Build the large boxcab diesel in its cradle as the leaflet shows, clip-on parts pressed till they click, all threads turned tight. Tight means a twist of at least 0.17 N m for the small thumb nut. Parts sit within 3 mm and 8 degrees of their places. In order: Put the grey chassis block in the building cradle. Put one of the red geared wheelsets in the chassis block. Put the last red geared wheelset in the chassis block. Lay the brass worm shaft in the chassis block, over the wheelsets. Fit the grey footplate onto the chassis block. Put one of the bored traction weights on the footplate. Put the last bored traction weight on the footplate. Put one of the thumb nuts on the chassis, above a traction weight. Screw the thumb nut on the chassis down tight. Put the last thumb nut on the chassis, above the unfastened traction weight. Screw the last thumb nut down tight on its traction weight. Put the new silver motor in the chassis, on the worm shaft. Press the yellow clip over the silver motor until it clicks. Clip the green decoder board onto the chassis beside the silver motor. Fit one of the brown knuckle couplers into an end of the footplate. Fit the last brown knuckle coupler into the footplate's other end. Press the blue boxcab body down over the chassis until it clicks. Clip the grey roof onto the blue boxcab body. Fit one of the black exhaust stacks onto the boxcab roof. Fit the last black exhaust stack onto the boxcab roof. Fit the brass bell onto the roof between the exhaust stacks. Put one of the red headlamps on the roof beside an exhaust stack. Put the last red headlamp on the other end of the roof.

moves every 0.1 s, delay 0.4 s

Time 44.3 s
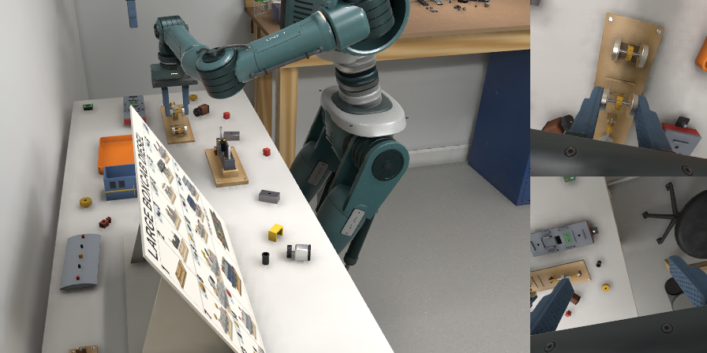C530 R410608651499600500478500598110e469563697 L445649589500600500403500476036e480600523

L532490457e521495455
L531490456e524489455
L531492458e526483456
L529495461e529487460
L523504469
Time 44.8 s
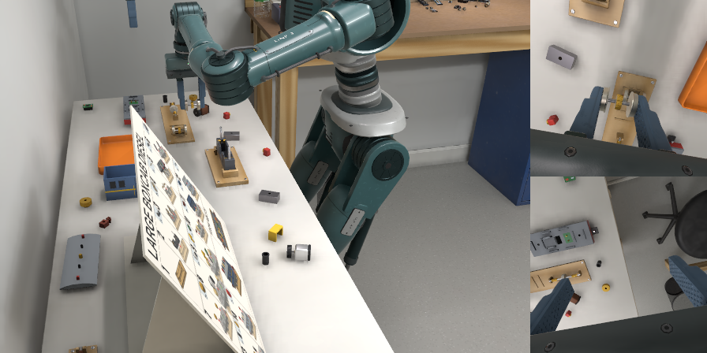C530 R410608651499600500478500597110e469563697 L459639570499600500403499476036e485596501

L517512478
L509510488
hold
hold
hold
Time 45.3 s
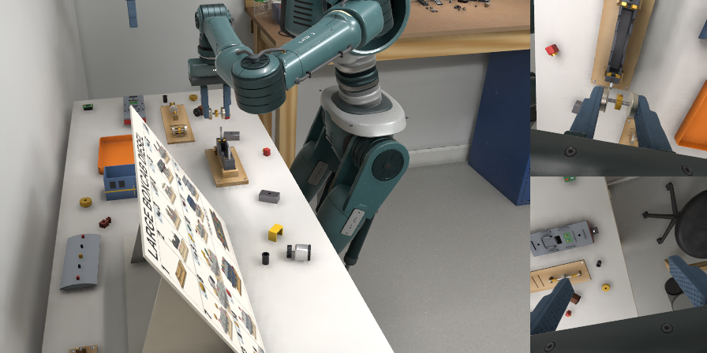C530 R410607651499600500478500598110e469563697 L475636549500600500403500476036e500590479

L500509500
L500518500
L500521499
L500520499
L500518500
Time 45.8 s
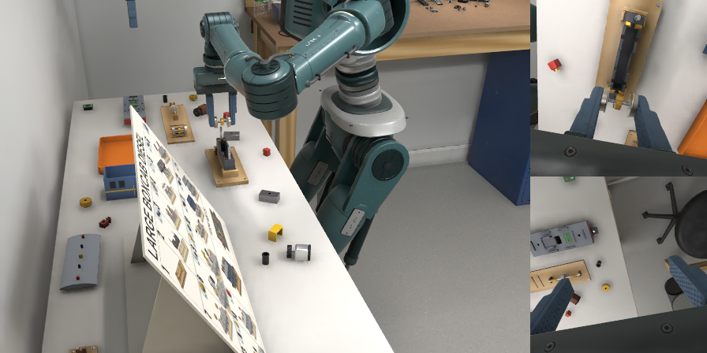C530 R410608651499600500478500598110e469563697 L477638546500600500403500476036e504591476

L500516500
L500515500
L500514500
L500511500
L500508500
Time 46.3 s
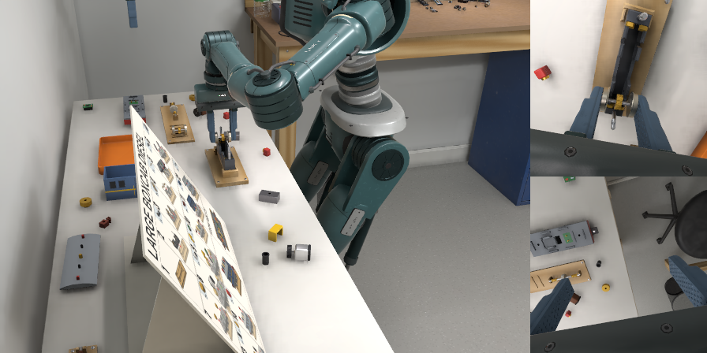C530 R410608651499600500478500598110e469563697 L477649546500600500403500476036e505596477

L500505500
hold
hold
L500502500500500500513
hold
